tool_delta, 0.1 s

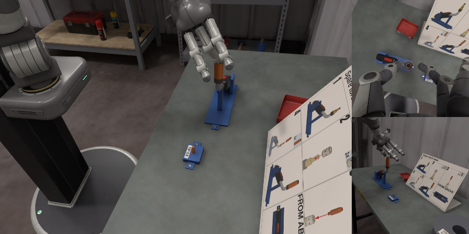R 79 368 650, 49 87 -8, -6 -6 -100, 41, tips 0 -34 175, 30 125 157, 0 30 178, -30 125 157. Camera 629, -6 68 73, 100 9 0

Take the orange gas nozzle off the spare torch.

R490498519500500500489t500506499i500499501m500490498r500499501
